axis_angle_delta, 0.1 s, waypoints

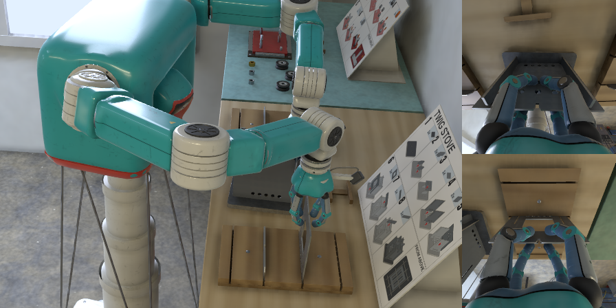R 486 -209 131, 0 1 -100, -55 -83 0, 26, tips 0 -19 123, 22 0 123, 0 21 124, -20 0 124. L 423 37 102, -4 2 -100, 79 -61 -4, 8, tips 0 11 123, 12 0 122, 0 -10 123, -10 0 123. Base. Camera 561 -1357 1021, -18 82 -55, 97 24 5

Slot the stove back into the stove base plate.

right position: 0.0 0.0 -1.1; rotation: 0.36 0.04 0.93 0.7; gripper: 1.2; thumb: 0.0 0.8 0.0; index: -0.6 0.0 0.0; middle: 0.0 -0.8 0.0; ring: 0.8 0.0 0.0
left position: 0.0 0.0 0.4; rotation: -0.68 0.54 0.49 0.2; gripper: 4.7; thumb: 0.0 1.9 0.0; index: 1.7 0.0 0.1; middle: 0.0 -2.0 0.0; ring: -2.1 0.0 -0.1
base: -0.1 0.0 0.0
